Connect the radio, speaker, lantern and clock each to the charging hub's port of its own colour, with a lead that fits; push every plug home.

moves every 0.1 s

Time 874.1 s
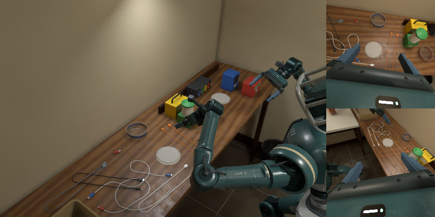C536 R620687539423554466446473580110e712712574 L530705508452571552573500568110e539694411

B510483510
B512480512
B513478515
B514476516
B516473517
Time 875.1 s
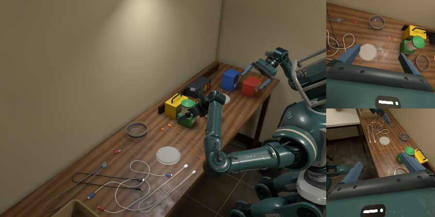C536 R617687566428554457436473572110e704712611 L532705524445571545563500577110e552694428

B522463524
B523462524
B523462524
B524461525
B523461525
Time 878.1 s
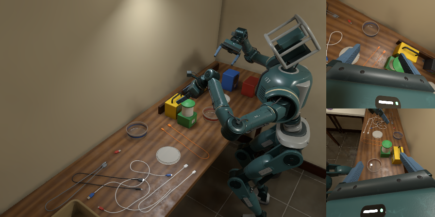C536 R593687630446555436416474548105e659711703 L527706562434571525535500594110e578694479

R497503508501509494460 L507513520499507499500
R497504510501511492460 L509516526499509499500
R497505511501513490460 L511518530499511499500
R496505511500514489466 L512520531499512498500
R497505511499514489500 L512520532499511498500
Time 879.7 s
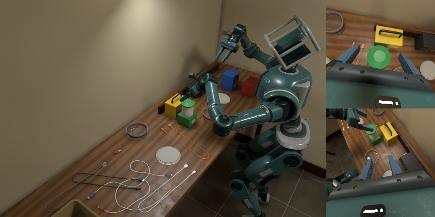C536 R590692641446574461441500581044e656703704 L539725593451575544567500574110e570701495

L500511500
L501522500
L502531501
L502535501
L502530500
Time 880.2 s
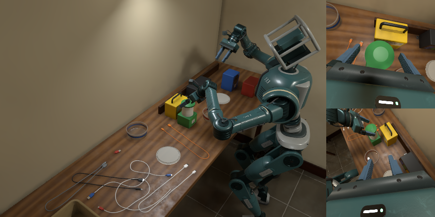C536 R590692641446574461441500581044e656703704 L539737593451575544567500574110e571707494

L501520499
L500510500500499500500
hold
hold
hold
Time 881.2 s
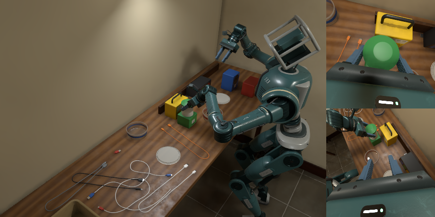C536 R590692641446574461441500581044e656703704 L540742593450575544566500575084e572710494

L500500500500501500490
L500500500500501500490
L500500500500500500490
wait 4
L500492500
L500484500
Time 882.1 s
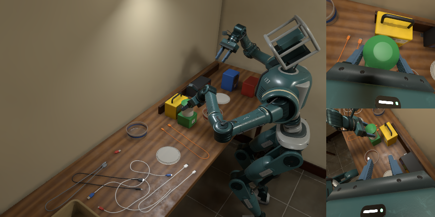C536 R589692641446574461441500581044e656703704 L540741593451576544566500575083e572710494

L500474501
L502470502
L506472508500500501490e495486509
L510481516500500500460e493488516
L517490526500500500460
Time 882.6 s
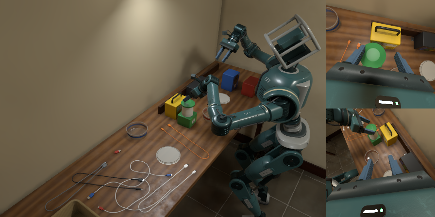C536 R590692641446574461441500581044e656702704 L543728598450575544566500575079e569703498

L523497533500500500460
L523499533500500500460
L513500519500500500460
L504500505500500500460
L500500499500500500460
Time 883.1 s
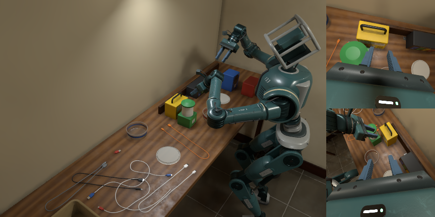C536 R590692641446574461441500581044e656702704 L550728608450575544566500575034e566703511

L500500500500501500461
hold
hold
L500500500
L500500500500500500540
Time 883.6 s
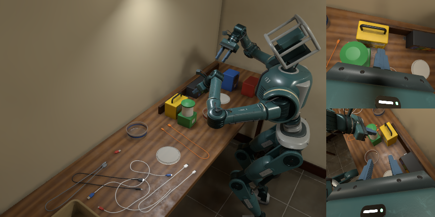C536 R590692641446574461441500581044e656702704 L550728608451575544567500574000e566703511

L502499495501498501540
L504498487501496502540
L506498481502494502540
L508497478502492503540
L508497476502491503540
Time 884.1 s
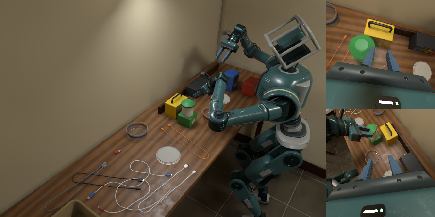C536 R590692641446574461441500581044e656702704 L553727600443571541559500581039e567703506

L507497476502492503540
L505501476502493503540
L503505477502493503540
L499512481501495502540
L495516485500498501534
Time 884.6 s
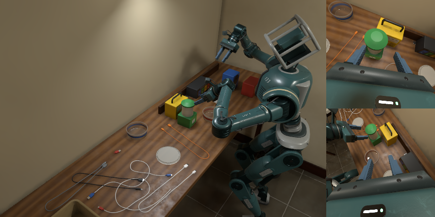C536 R590692641446574461441500581044e656702704 L555730588435567537549500587084e570705497

L492517489
L493515492
L496510496
L498504498
hold
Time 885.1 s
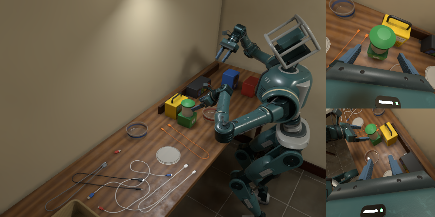C536 R590692641446574461441500581044e656702704 L552735585435567537549500587105e573708491

hold
L495506503
L489512507500499500500
L484517509e498504509
L481519510500499501500
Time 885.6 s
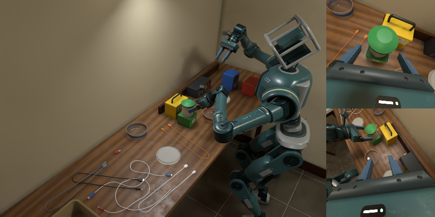C536 R590692641446574461441500581044e656702704 L547740588435567536548500588105e572710493

L481519510
L483518510499499500500
L487513507
L492509505
L496505502
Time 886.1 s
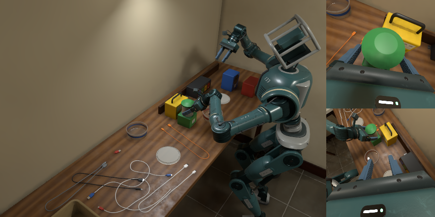C536 R590692641446574461441500581044e656702704 L539748592434567534547501588105e571714498

hold
L500500500
hold
L500500500500500500460
L500500500500500500460
L500500500500500500460
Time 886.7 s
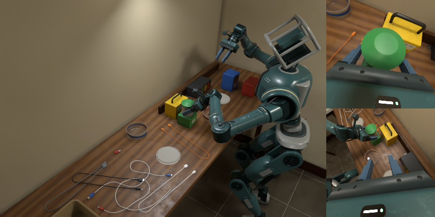C536 R590692641446574461441500581044e656702704 L539748592434567534547501588095e571714498

L500500500500500500460
L500500500500500500460
L500500500500500500460
L500500499501500500490
L500500499501500500490
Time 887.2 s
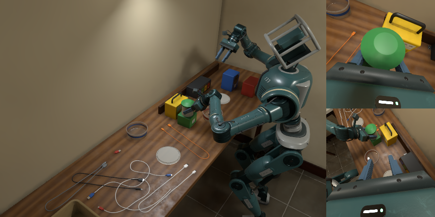C536 R590692641446574461441500581044e656702704 L539748592434567535547501588070e571714498

L500500500500500500490
hold
hold
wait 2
L500493501
L500488505500501499500
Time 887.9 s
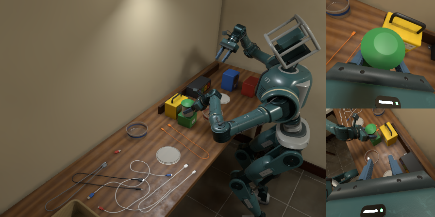C536 R589692641446574461441500581044e656702704 L539748592435568534547501588070e571714498

L502487517501504500500
L506491527501506501500
L514494531501505501500
L520495532501503501500e493499530
L523496532
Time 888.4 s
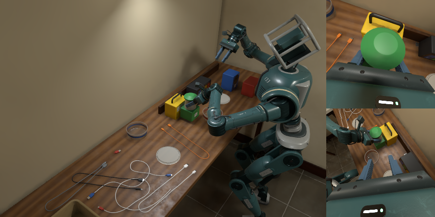C536 R589692641446574461441500581044e656702704 L546745607437567539554500584070e568714509

L524497532
L526498532
L525498531
L525498532
L523498532
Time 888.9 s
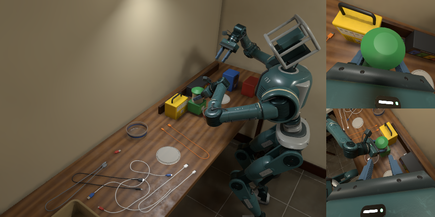C536 R589692641446574461441500581044e656702704 L559745625437567539554500584070e568716530

L514498533
L502498533
L486497530
L475497526
L469497523
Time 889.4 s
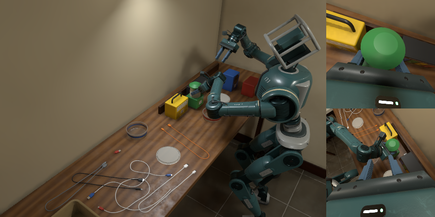C536 R589692641446574461441500581044e656702704 L554745641438567539554500584070e571715545

L468497522
L471498520
L476501517
L486505510
L495507502
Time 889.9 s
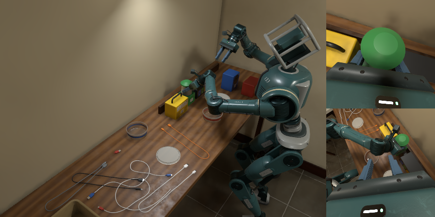C536 R589692641446574461441500581044e656702704 L542748650437567540554500584070e573714553

L500504499
L500501499e499498499
Le499497499
hold
R500500500500500500540 L499503499500500500517
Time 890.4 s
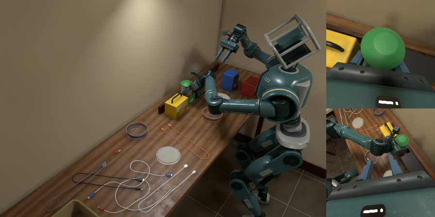C536 R590692641446574461441500581044e656702704 L542748650437567540554500584070e573714553

R500500500500500500540
R500500500500500500540
R500500500500500500540
R500500500500500500540 L501500500
R500500500500500500533
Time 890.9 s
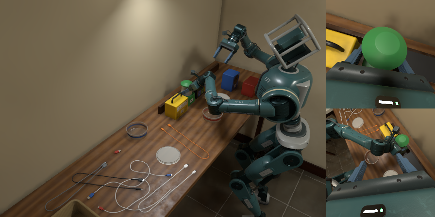C536 R590692641446574461441500581090e657702704 L542748650437567540554501584087e573714553

hold
hold
hold
hold
R501500501 L500499499
R505504507500499500500 L503496498
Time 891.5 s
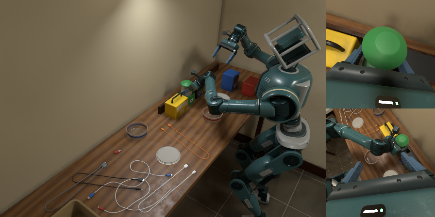C536 R590692641446574461441500581110e657702704 L542748650437567540554501584087e573714553

R510510515500498500500 L506492496
R515515522500497500500 L510489495
R518518526501497499500 L511487493
R520519528501497499500 L512486493
R520519529501496500500 L512486493
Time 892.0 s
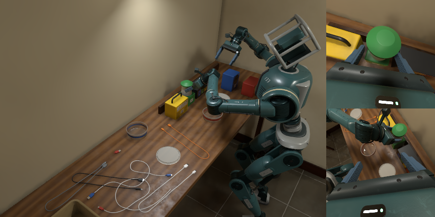C536 R598700653448575459437500578110e676706707 L547743647437567540554500584087e572712550

R520519529501496500500 L512486493
R520519529500497499500 L512486491
R520519529501497499500 L509485484500501499500
R520519530501496500500 L503485475500503499500
R518518527501496500500 L494486463499504498500
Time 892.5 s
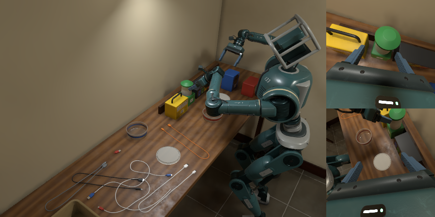C536 R609711669452576455432500573110e707690704 L552735639438567541556500583087e569709543

R516516524501497499500 L488488455498506498500
R516515523501497499500 L485488451498507498500
R516515523501497500500 L485488450499507498500
R516515522 L486488450499506498500
R515515522501498499500 L486489450498506497500e506492445
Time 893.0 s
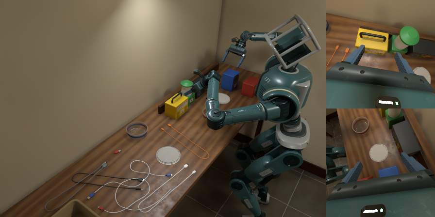C536 R617719682454576454428500570110e717679697 L545728613446570546565500576087e566707514

R515515523501497499500e505498496 L485489450498507497500e510489446
R515515522500497499500 L484488450498507498500
R515514521500497499500 L486489452498506499500
R513513520 L487488456499505499500
R510510515501498500500 L491492467499504498500
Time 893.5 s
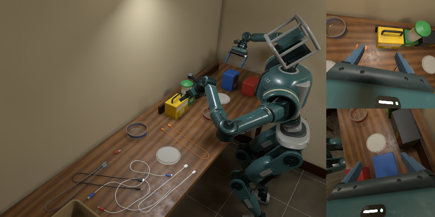C536 R626728694458577452425500566110e720678696 L537721584454574550574500567087e574703487

R507507509 L493495478499503499500
R503504505 L496498490
hold
R500500500 L500500500
hold
R500501500
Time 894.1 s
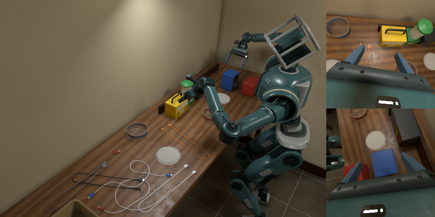C536 R627729696458577452424500565110e720678695 L535721581456574550575500566087e576702483

R499508500
R498516499500499499500
R497525499500498499500
R497530499
R497531499500499500500
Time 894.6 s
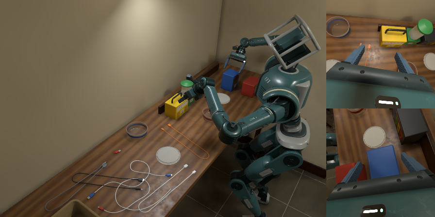C536 R626741695460577451423500564110e718680697 L535721581456574550575500566087e576702483

R498529499500498500500
R499522500
R500516500
R500508500
hold
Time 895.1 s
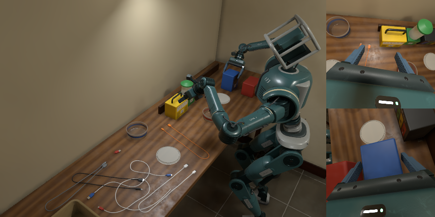C536 R625750695461577450422500562110e715683699 L535721581456574550575500566087e576702483

hold
R500500500500500500460
R500500500500500500460
R500500500500500500460
R500499500500500500460
R501500500500500500460
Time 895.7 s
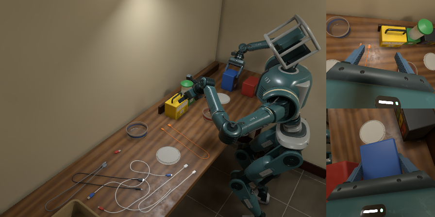C536 R625750695460577450422500562090e715683700 L535721581456574550575500566087e576702483

R501500499500500500490
R501500499500500500490
R501500499500500500490
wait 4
R498493502
R493487506
R481487515
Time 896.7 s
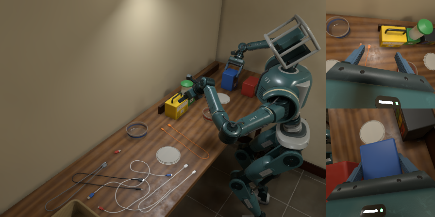C536 R624748696461578450422501562090e714684700 L535721581456574550575501566087e576702483

R473490523500499501500
R469495527
R467496528
R467497527
R467497526
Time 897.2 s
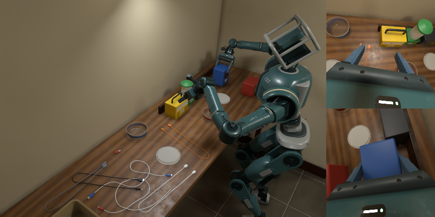C536 R608746710462578450421501561090e697702706 L535720581456574550575501566087e576702483

R471500522499500501500
R477502518
R487505511
R495506504
R500503500
